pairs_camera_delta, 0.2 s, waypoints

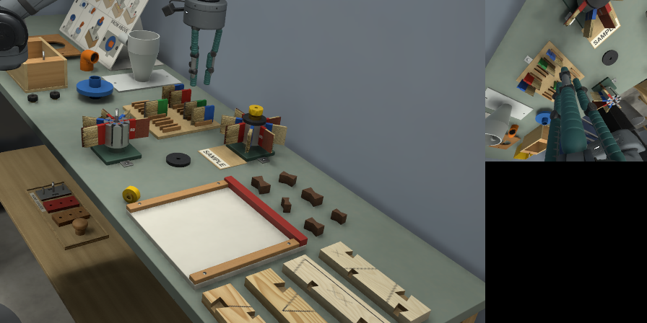R -112 -209 1502, -13 88 46, 56 45 -70, 30. Base. Camera 685, 12 -87 -47

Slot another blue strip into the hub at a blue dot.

position x=+10 y=+32 z=+33 rotation rx=+0.6 ry=+0.4 rz=-0.6 grip=+1 | base forward=+0 left=+0 turn_left=+0.0
